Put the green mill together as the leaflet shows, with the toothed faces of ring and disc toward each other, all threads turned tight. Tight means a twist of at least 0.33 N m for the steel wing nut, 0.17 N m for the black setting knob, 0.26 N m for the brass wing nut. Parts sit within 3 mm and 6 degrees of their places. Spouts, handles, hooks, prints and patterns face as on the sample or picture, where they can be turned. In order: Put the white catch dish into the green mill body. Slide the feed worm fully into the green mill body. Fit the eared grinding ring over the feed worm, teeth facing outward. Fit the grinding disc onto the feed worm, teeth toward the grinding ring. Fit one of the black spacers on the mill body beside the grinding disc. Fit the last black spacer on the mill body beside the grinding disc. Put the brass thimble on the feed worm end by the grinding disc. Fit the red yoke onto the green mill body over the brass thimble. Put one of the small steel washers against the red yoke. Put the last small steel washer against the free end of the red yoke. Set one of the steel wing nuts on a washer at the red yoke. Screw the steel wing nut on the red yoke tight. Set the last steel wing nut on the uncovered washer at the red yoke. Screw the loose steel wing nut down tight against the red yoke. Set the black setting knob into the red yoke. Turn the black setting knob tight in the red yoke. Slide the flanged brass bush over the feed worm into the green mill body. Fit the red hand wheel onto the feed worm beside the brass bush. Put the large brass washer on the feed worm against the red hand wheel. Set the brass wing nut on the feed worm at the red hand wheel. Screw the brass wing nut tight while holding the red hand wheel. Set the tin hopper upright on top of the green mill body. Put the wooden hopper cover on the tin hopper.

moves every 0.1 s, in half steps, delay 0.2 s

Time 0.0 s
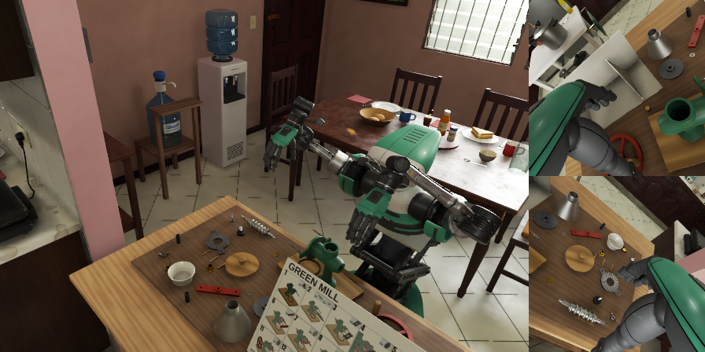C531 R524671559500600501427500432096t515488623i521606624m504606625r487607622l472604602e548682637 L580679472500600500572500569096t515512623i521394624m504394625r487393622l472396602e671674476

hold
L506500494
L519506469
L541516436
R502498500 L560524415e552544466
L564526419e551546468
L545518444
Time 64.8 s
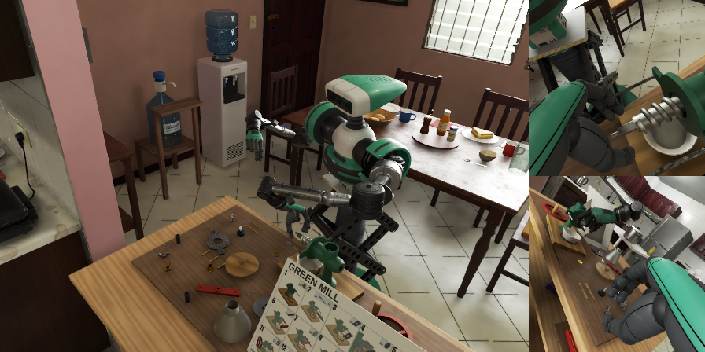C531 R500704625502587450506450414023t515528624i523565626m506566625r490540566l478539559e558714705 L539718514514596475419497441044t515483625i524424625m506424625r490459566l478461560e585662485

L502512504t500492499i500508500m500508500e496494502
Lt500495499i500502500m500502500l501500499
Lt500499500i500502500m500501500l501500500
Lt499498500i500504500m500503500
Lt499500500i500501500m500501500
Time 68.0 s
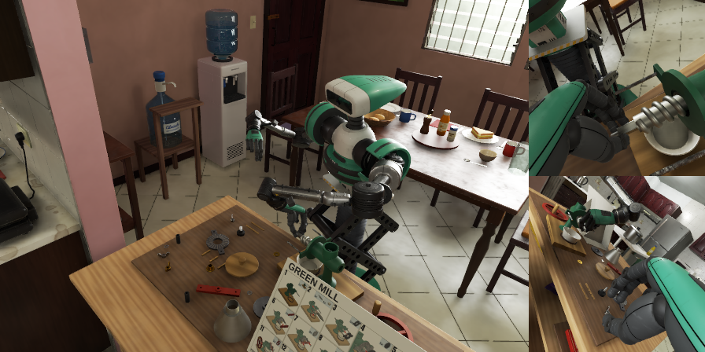C531 R500704626502587450506450414023t515528624i523565626m506566625r490540566l478539559e558715705 L539720514514596475419497441006t515465624i524443626m506445625r490458557l478459551e585661486

L511490479e514480495
L515492479e514480495
L517496477e520482493
L517498475e522482493
L519498473e520488493
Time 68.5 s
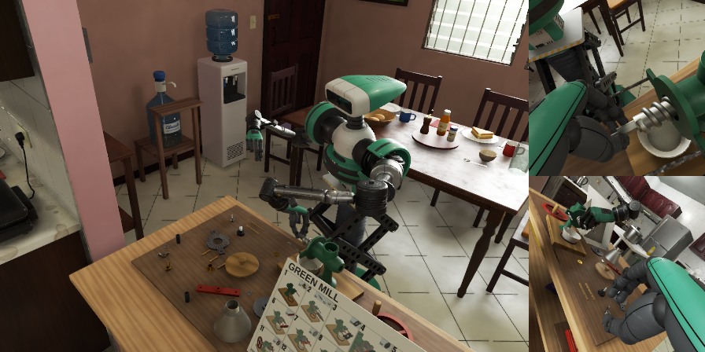C531 R500704626502586450506450414023t515528624i523565626m506566625r490540566l478539559e558715705 L542718510514596475419497441006t515465624i523443626m506445625r490458557l478459551e588657484

L523500471e524492491
L525500469e528498489
L523500469
L517498475
L511498483
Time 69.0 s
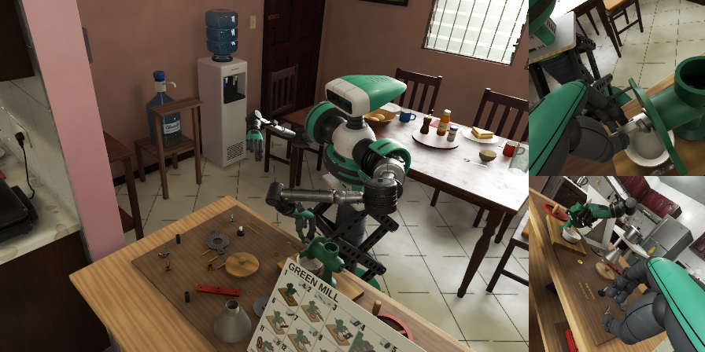C531 R500704626502586450506450414023t515528624i523565626m506566625r490540566l478539559e558715705 L547718503514596475419497441006t515465624i523443626m506445625r490458557l478459551e595655482

L506500492
hold
hold
hold
Lt500491498i499508498m500502499r500499499
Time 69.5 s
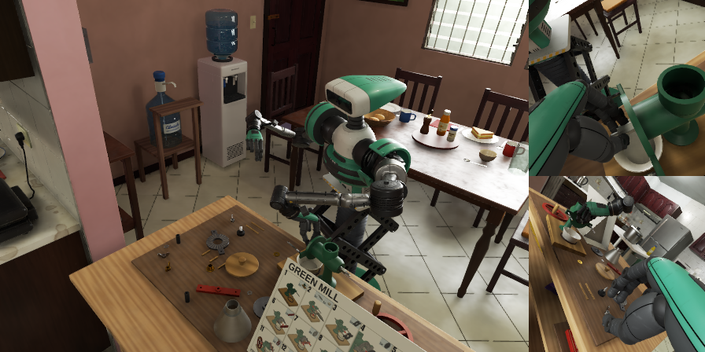C531 R500704626502587450506450414023t515528624i523565626m506566625r490540566l478539559e558715705 L549718500514596475419497441006t515465624i523443626m506445625r490458557l478459551e597656481

Lt500497499i500503499m500501499r500500499
Lt500501500i500499500m500499500r500501500
Lt500501500m500499500r500500501
Lt500502500i499498500m500498500
Lt500502500i499498500m500498500
Lt500505500i500493499m500493500r500501501l500501501
Lt500507500i500491499m500491500r500500503l501502503
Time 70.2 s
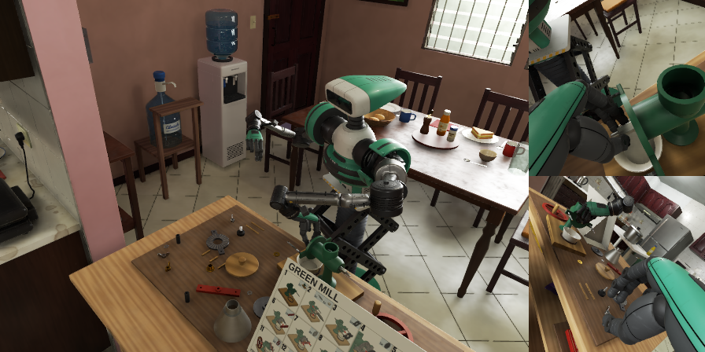C531 R500704626502587450506450414023t515528624i523565626m506566625r490540566l478539559e558715705 L549718500514596475419497441012t515468625i523440627m506442625r490458557l478459551e597656481

Lt500505500i501493499m500492500r500500504l500501505
Lr500501504l500501504
Lr499501502
Li500501500r499500502l500500502
Li500501500r500500502l501500502
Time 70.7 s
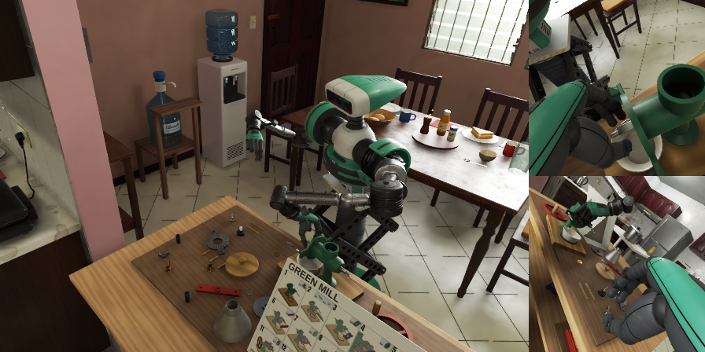C531 R500704626502587450506450414023t515528624i523565626m506566625r490540566l478539559e558715705 L549718500514596475419497442026t515474625i524432625m506433625r490459562l478461557e597656481

hold
Lr500500502l501500502
Lr500500502
hold
Ri500501500 Lr500501501
Rt500496501i501507501m500502500r500500501
Rt500484502i500519502m500513502r500498512l501499504
Rt500470501i499530501m499527502r498512541l501501526
Rt500466498i497529498m498531501r497541553l497524546
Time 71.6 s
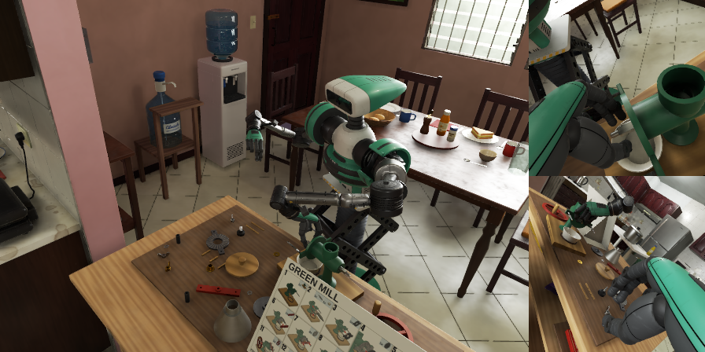C531 R500704626502587450506450414034t515523625i524573627m506570626r490539569l479538560e558715705 L549718500514596475419497442026t515474625i524433625m506433625r490460566l479461559e597656481

Rt500475497i497520497m498524499r497564540l492559539
Ri499511497m498516498r500548516l492562516
Rm499508498r501527501l497537497
Rr500512498l500515494
R500500496500502500500l500506497 L500496500
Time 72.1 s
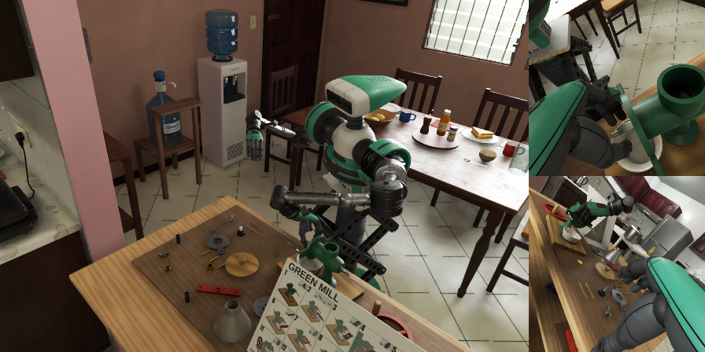C531 R500704626502587450506450414096t515488623i521606624m504606626r488601623l472599605e558715705 L549718500514596475419497441026t515474625i524433625m506433625r490460566l479461559e597656481

R493506480502508498500l500504498 L498486504
R484514459506516496500 L496472506
R475520437510524494500 L494460510
R470524421512532493500 L493454512e494474508
R466528413514536493500 L495458512e494466510
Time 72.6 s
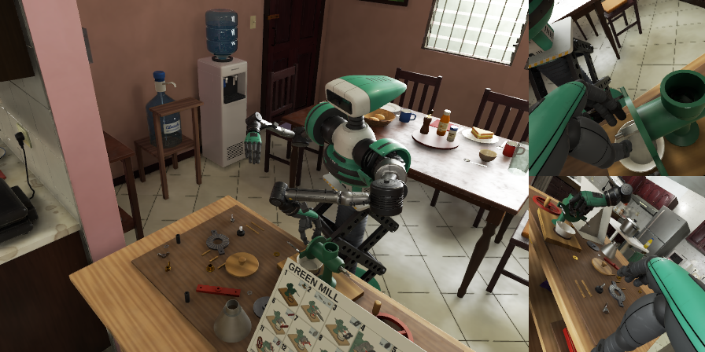C531 R496707616500589454493454411096t515488623i521606624m504606625r487607622l472604602e555713705 L548712502514596475419497441026t515474625i524433625m506433625r490460566l479461559e597654481

R466528412512536493500 L494466508e492470510
R464530412512536493500e427468485 L498482504
R462528412512538493500e424494460
R462528412512538493500e429526431
R462528412512538493500e438546407
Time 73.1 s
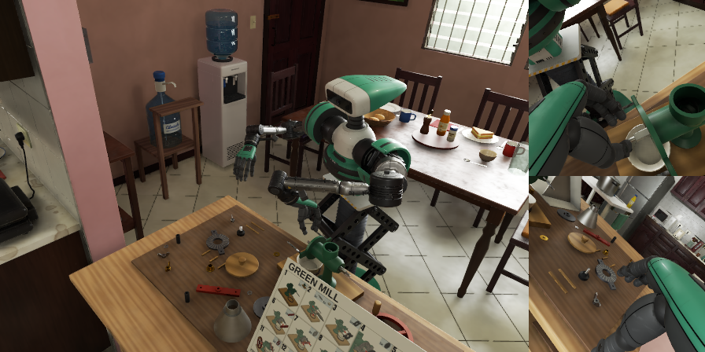C531 R487714596494594465466466413096t515488623i521606624m504606625r487607622l472604602e538705702 L547706504514596475419497441026t515474625i524433625m506433625r490460566l479461559e596649483

R462524410512538493500
R464526410512538493500
R464528410512536493500
R464528408512536493500
R464528408514536491500
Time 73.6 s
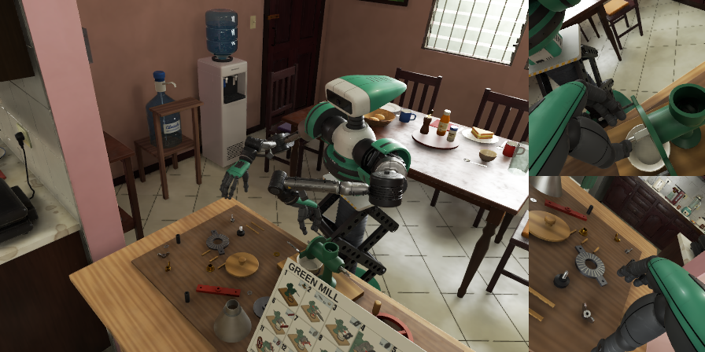C531 R477723571493598479435480427096t515488623i521606624m504606625r487607622l472604602e524715675 L547706504514596475419497442026t515474625i524433625m506433625r490460566l479461559e596649483

R464528410514536491500
R462528410514536493500
R464528410512536493500
R464526410512536493500
R464526414512534493500
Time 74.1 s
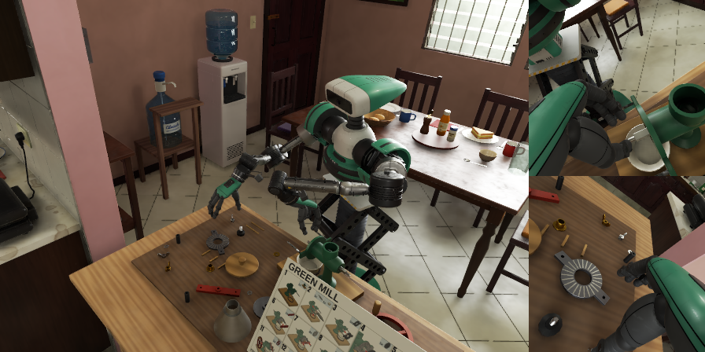C531 R468730548497600492414493449096t515488623i521606624m504606625r487607622l472604602e518714644 L547706503514596475419497442026t515474625i524433625m506433625r490460566l479461559e596649483

R471522427512530495500
R477518443508524498500
R489510469504514498500
hold
R500498500
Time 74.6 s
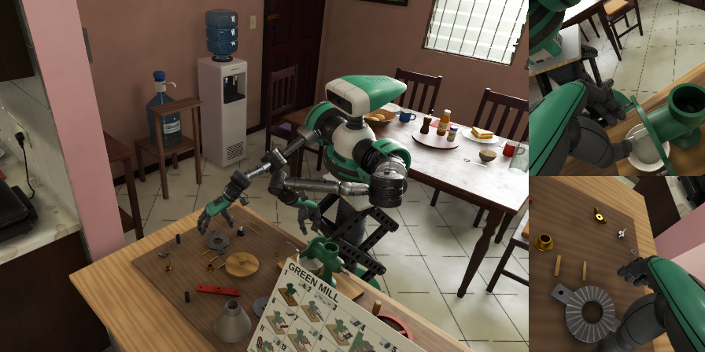C531 R462735534501600500406501467096t515488623i521606624m504606625r487607622l472604602e519705620 L547706503514596475419497442026t515474625i524433625m506433625r490460566l479461559e596649483

hold
R500502500
R502518500
R502534500500500502500
R504550500
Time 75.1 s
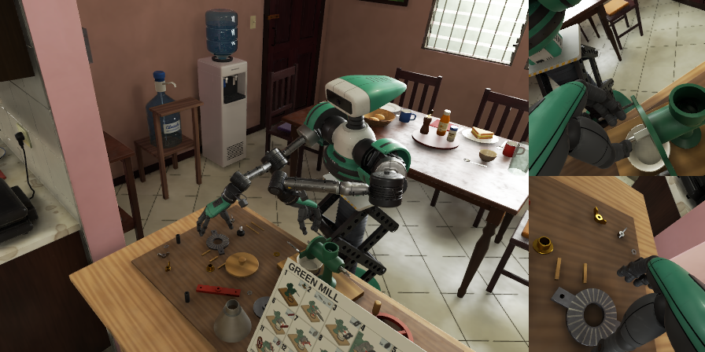C531 R462736534500600500406500467096t515488623i521606624m504606625r487607622l472604602e519705620 L547706503514596475419497441026t515474625i524433625m506433625r490460566l479461559e596649483

R502556500
R502550502
R502534502
R502516500
R500506500
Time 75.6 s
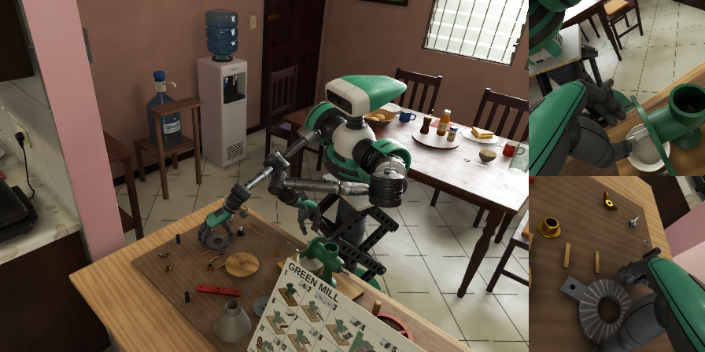C531 R462748534499600500406499467096t515488623i521606624m504606625r487607622l472604602e521709621 L547706503514596475419497441026t515474625i524433625m506433625r490460566l479461559e596649483

R500504500
hold
R500504500
R500506500m501500501
R500510500t500507502i500497501m501496501r500497500l500498501
Rt500510501i500495501m500494500r500495500l500497502
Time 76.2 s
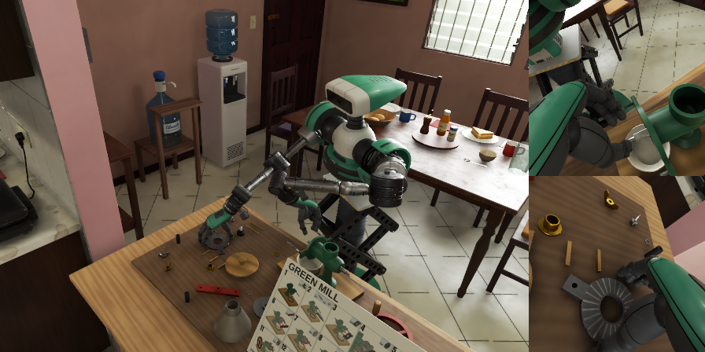C531 R462748534498600500406498467096t515488623i521606624m504606625r487607622l472604602e522710621 L547706504514596475419497441026t515474625i524433625m506433625r490460566l479461559e596649483

hold
Rt500501500i500494500m500493500r500496500
Ri500494500m501492501r500496500l500497502
Ri500494501r500496500l500497502
Ri500493501m501492502r500496500l500497502
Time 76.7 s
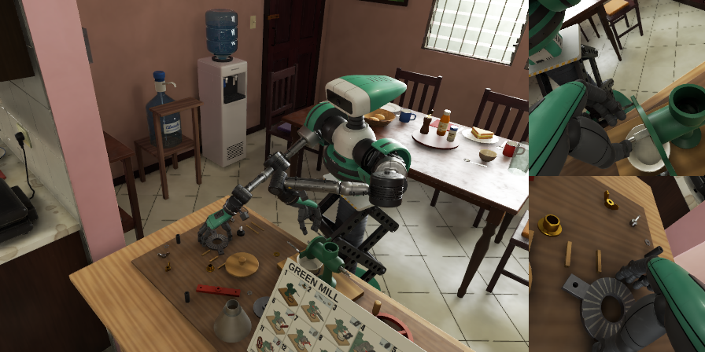C531 R462748534498600499406498467094t515493624i521598625m503604624r487599622l472600605e522710621 L547706503514596475419497441026t515474625i524433625m506433625r490460566l479461559e596649483

Rr500496500l500497502
R504508502r500496500l500496502
Ri500495500r500496500
Rr500496500l501495502
Ri500495500r500495500
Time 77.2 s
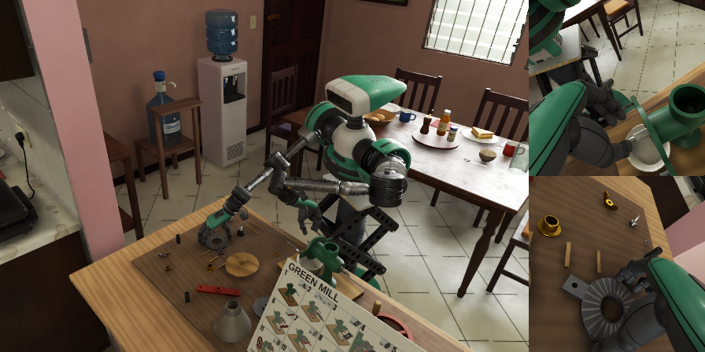C531 R462748534498600499406498467092t515492624i521594625m504604625r487592622l472594608e522710621 L547706504514596475419497441026t515474625i524433625m506433625r490460566l479461559e596649483

Rt500506501i499497500m500497501r501500500l501500500
Rt500515502i499493501m500495501r500502500l500502499
Rt501523502i499489501m501492501r500502500
Rt501524502i500487501m501490501
Ri500485501m501489501
hold
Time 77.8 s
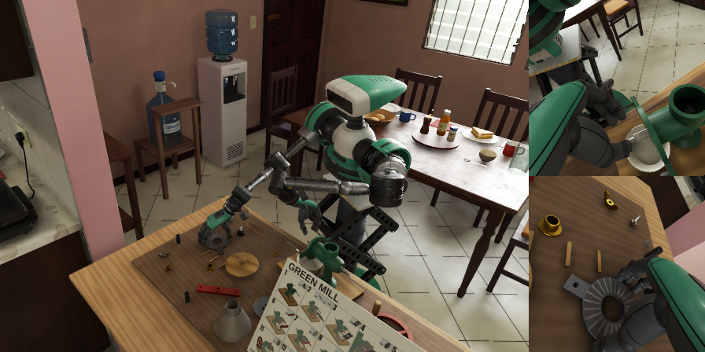C531 R462748534498600499406498467088t515497625i521594625m504604624r488592622l473591609e522710621 L547706504514596475419497441026t515474625i524433625m506433625r490460566l479461559e596649483

Ri499484501r500499500
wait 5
R502502502
R502494502
R502486502
R500478500i499482501m500495501l499502499
R500472500m499500501
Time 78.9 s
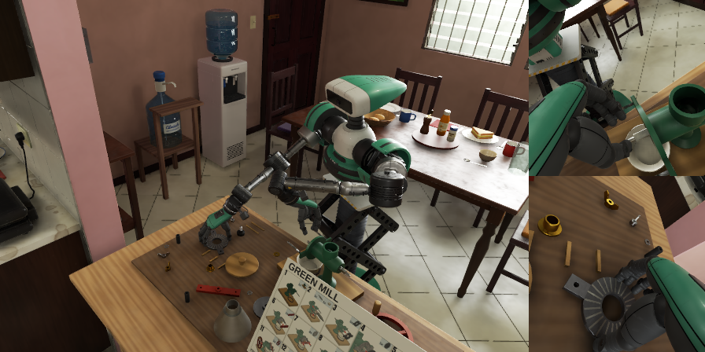C531 R462748534499600500406499467082t514499625i521595625m504596625r488591622l473591609e522710621 L547706503514596475419497441026t515474625i524433625m506433625r490460566l479461559e596649483

R500472500
R500468500
R500466500t502519501m501497500
R502460500
R502460500e488484501
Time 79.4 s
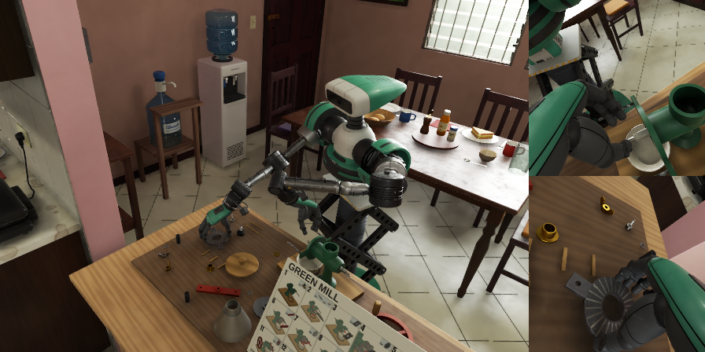C531 R462741534500600500406500467082t514499625i521595625m503597626r488591622l473589609e520708620 L547706503514596475419497441026t515474625i524433625m506433625r490460566l479461559e596649483

R500472500
hold
hold
hold
R508492500498502494500 L504484502
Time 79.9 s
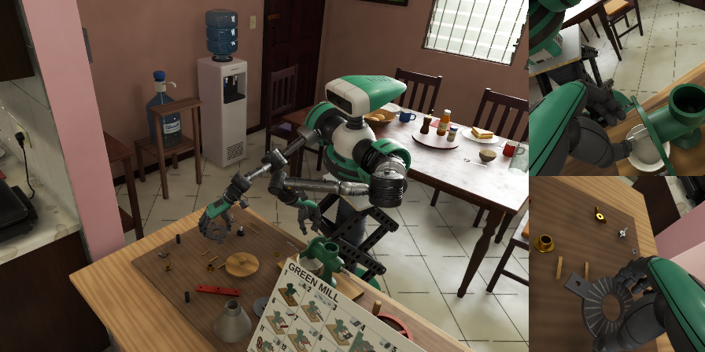C531 R462736534500600500406500467082t515499625i522595625m504596626r488591622l473589609e519705620 L547706503514596475419497441026t515474625i524433625m506433625r490460566l479461559e596649483

R518488499497506486500 L510464506
R528482501495512478500 L516442509e516466505
R534480500493518472500 L522428509e523438515
R536478500493518470500e498490492 L525418511e525422525
R536478502493518468500e492486498 L525420511e525422531
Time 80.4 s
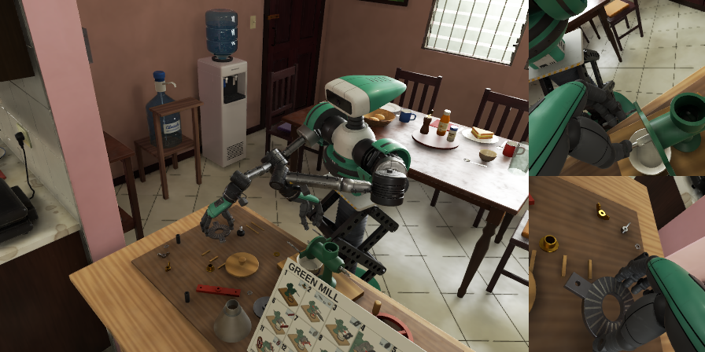C531 R467733534511599497404510472082t515499625i522595625m504596626r488591622l473589609e519705618 L549698504514596475419497442026t515474625i524433625m506433625r490460566l479461559e599642484

R536478502493520468500e488484503 L518436509500498498500e521434531
R536478502493520468500e490484502 L512454505e515450527
R538478502492520466500e490488504 L506476502e507472516
R538478500492518466500e492488506
R538480500493518468500e490492508 L502500500
